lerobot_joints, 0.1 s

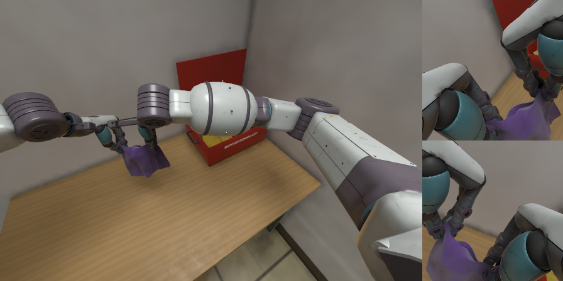R joints 80 26 -77 119 43 -87 78, 575 115 1111, -2 13 -99, 98 20 1, 2, tips 22 43 154, 29 64 155, 5 67 153. L joints 93 70 -90 127 61 -56 54, 578 219 1112, -3 -13 -99, -97 24 0, 0, tips 20 -45 153, 31 -63 155, 6 -67 152. Torso joints 563. Base. Head -12 45. Camera 115 -17 1546, 69 -15 -71, -21 -98 0
{"right_j1.pos": 79.8, "right_j2.pos": 26.0, "right_j3.pos": -76.9, "right_j4.pos": 119.1, "right_j5.pos": 42.7, "right_j6.pos": -87.1, "right_j7.pos": 78.1, "right_grip.pos": 2, "right_thumb_x.pos": 22.2, "right_thumb_y.pos": 43.0, "right_thumb_z.pos": 153.7, "right_index_x.pos": 28.6, "right_index_y.pos": 63.5, "right_index_z.pos": 155.1, "right_middle_x.pos": 5.3, "right_middle_y.pos": 67.2, "right_middle_z.pos": 153.4, "left_j1.pos": 92.5, "left_j2.pos": 69.6, "left_j3.pos": -90.1, "left_j4.pos": 126.7, "left_j5.pos": 61.4, "left_j6.pos": -56.3, "left_j7.pos": 53.8, "left_grip.pos": 0, "left_thumb_x.pos": 20.0, "left_thumb_y.pos": -45.2, "left_thumb_z.pos": 153.2, "left_index_x.pos": 30.7, "left_index_y.pos": -63.1, "left_index_z.pos": 155.1, "left_middle_x.pos": 6.0, "left_middle_y.pos": -67.3, "left_middle_z.pos": 152.4, "t1.pos": 563.1, "forward.pos": 0.0, "left.pos": 0.0, "turn_left.pos": 0.0, "pan.pos": -12.1, "tilt.pos": 45.0}

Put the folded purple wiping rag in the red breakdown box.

{"right_j1.pos": 80.4, "right_j2.pos": 30.2, "right_j3.pos": -75.3, "right_j4.pos": 118.3, "right_j5.pos": 46.4, "right_j6.pos": -82.9, "right_j7.pos": 72.2, "right_grip.pos": 0, "right_thumb_x.pos": 24.8, "right_thumb_y.pos": 74.6, "right_thumb_z.pos": 141.5, "right_index_x.pos": 28.4, "right_index_y.pos": 41.1, "right_index_z.pos": 145.2, "right_middle_x.pos": 6.7, "right_middle_y.pos": 60.4, "right_middle_z.pos": 149.5, "left_j1.pos": 93.4, "left_j2.pos": 64.5, "left_j3.pos": -89.5, "left_j4.pos": 125.6, "left_j5.pos": 59.8, "left_j6.pos": -60.5, "left_j7.pos": 59.8, "left_grip.pos": 0, "left_thumb_x.pos": 24.3, "left_thumb_y.pos": -74.4, "left_thumb_z.pos": 141.7, "left_index_x.pos": 28.2, "left_index_y.pos": -40.9, "left_index_z.pos": 145.1, "left_middle_x.pos": 6.6, "left_middle_y.pos": -63.1, "left_middle_z.pos": 150.4, "t1.pos": 562.9, "forward.pos": -0.1, "left.pos": 0.0, "turn_left.pos": 0.0, "pan.pos": -12.2, "tilt.pos": 45.0}
